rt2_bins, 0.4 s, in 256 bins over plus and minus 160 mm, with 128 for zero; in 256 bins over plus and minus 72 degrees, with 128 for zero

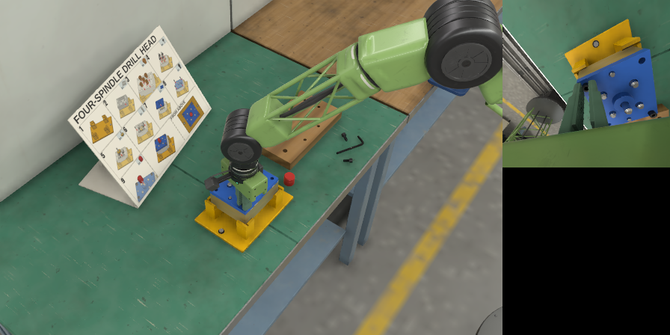R 943 278 110, 0 0 -100, 91 -42 0, 10. Base. Camera 586 1025 1202, 27 -60 -75, -91 -42 0

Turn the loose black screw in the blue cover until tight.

0 128 128 128 128 128 66 255 128 128 128
